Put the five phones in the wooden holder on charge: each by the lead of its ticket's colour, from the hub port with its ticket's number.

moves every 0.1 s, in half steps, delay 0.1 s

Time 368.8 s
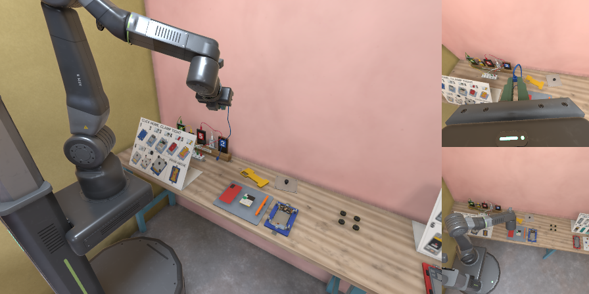C532 R501575442524564573595499470009e408488404

B500510500
hold
hold
hold
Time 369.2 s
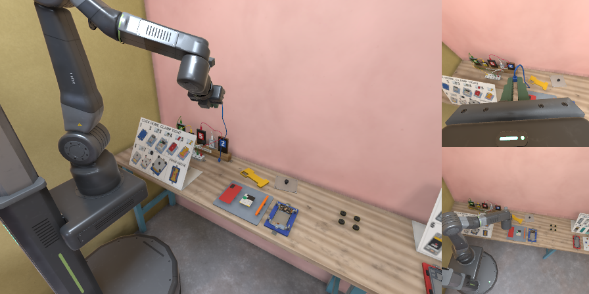C532 R496576444523564573595500470009e403488407

hold
hold
hold
hold
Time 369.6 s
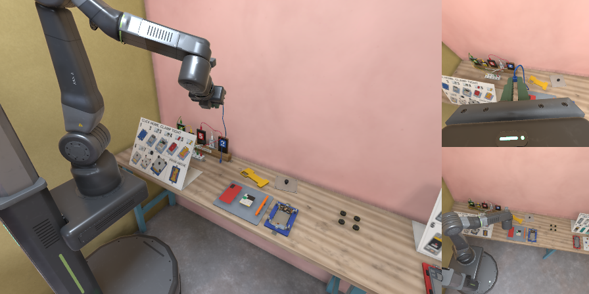C532 R496576444523564573595500470009e403488407

R496510502
R494522502
R495540504
R497558508
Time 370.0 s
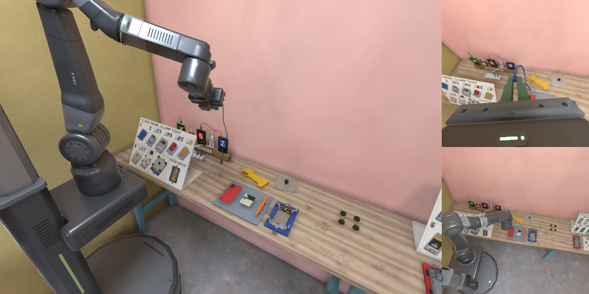C532 R496579445524564573595499470009e406488407

R500574515500502500500
R502584525500504500500
R507582541502506499500
R512574554502506499500
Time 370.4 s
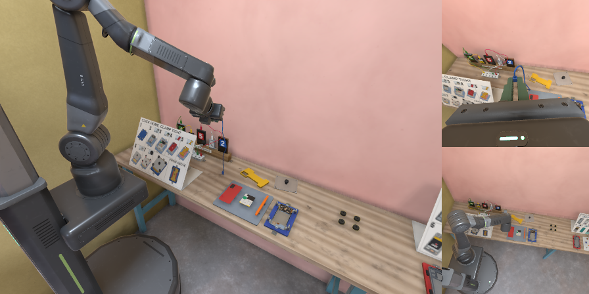C532 R496594448524564573595500469009e415490408

R516562567502508499500
R519554579502510499500
R521548584503508497500
R522542586503508497500
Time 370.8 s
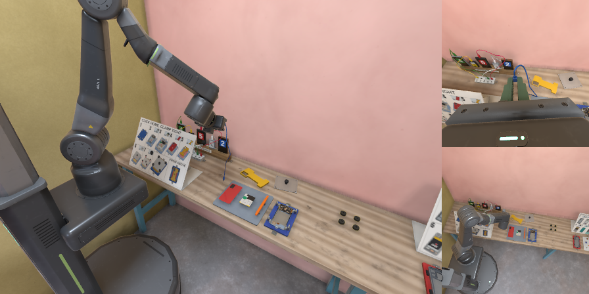C532 R500608462529563572593500463009e429494414

R522540586501510497500
R523540588501510497500
R520542587502508499500
R518544586502508499500
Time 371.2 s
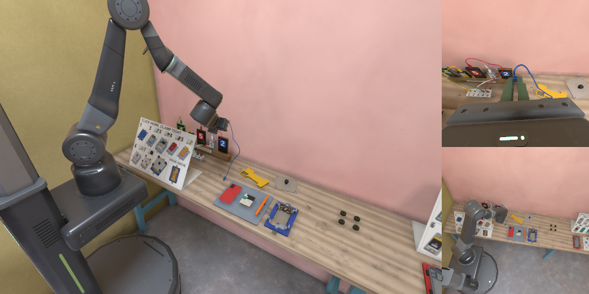C532 R505619481535561571590499457009e439501425

R511548580502510499500
R503550573500510500500
R496546561498508501500
R488542549498506501500
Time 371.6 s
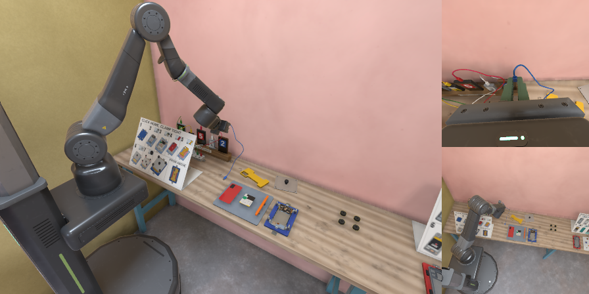C532 R508630499540562568587499451009e448509437

R486534534499504503500
R485526522499504503500
R488516512
R492506506498500501500
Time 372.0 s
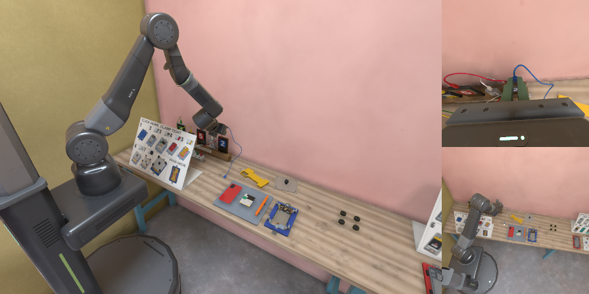C532 R506638508541563566585500447009e451515445

R494502502
hold
hold
R499498498
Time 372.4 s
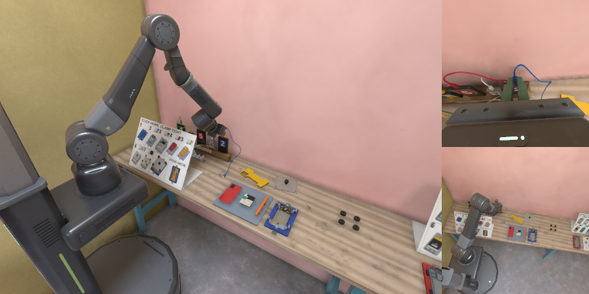C532 R505640509541564565585500447009e451515446

hold
hold
R499498498
R498496496
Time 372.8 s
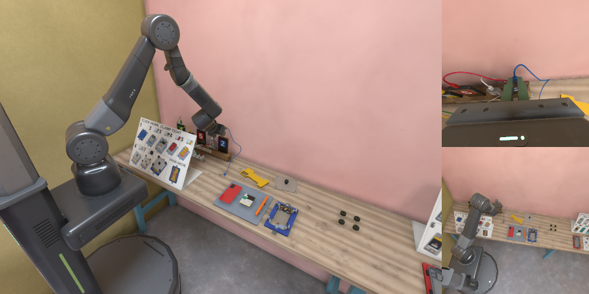C532 R505640508541564565585500447009e451515446

hold
R497498499
hold
hold
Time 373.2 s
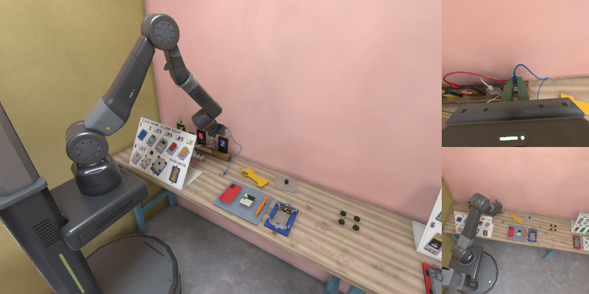C532 R505639508541564565585500447009e451515445

hold
hold
hold
hold
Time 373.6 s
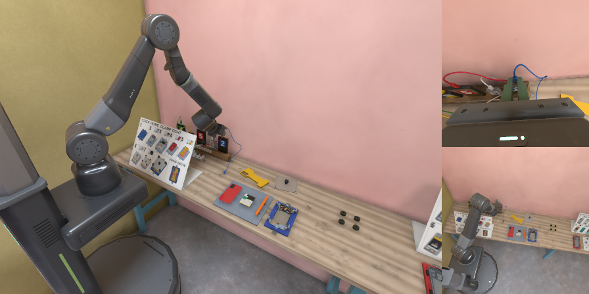C532 R505639508541564565585500447009e451515445

hold
hold
hold
hold
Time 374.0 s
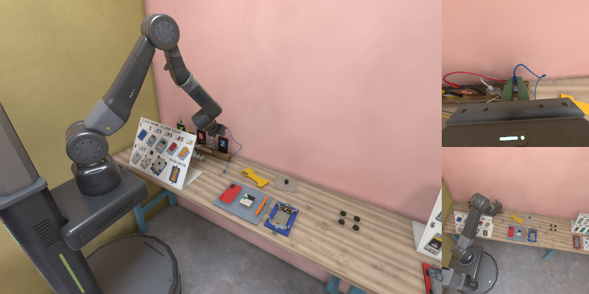C532 R505639508541564565585500447009e451515445

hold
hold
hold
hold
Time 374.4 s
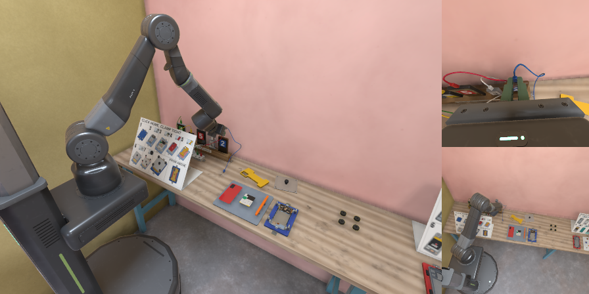C532 R505639508541564565585500447009e451515445

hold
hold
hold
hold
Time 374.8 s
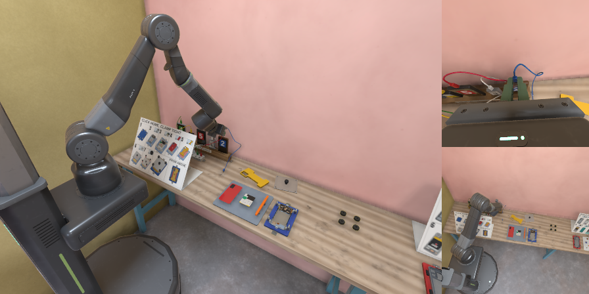C532 R505639508541564565585500447009e451515445

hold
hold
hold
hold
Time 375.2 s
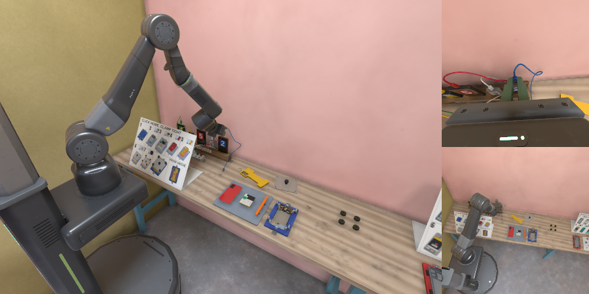C532 R505639508541564565585500447009e451515445

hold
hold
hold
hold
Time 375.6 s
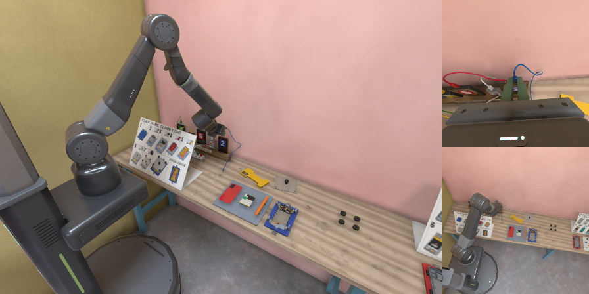C532 R505639508541564565585500447009e451515445

R501498497
R505500496
R508502494502502499500
R512504493
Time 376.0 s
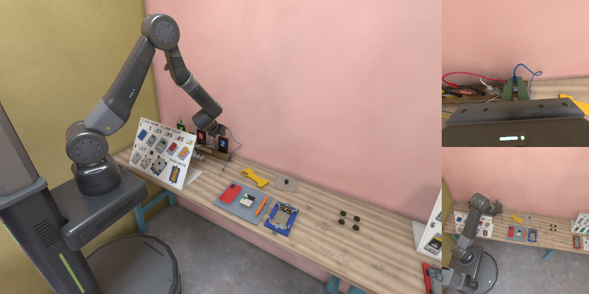C532 R506639508541564565585500447009e452515445

R510504493
R505504496
R498502501
R493500503
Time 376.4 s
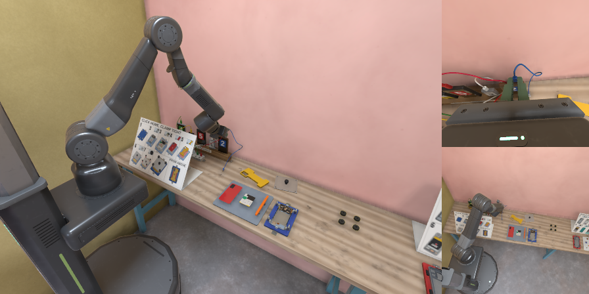C532 R508641507541564565584500446009e454517445

R489498505
R487498506
R489498505
R493498503
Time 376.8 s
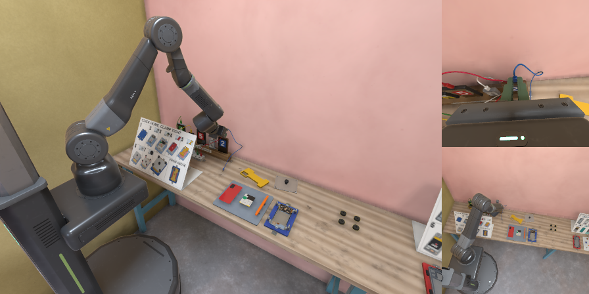C532 R506641508542564565584500446009e453517445

R494498502
hold
hold
hold
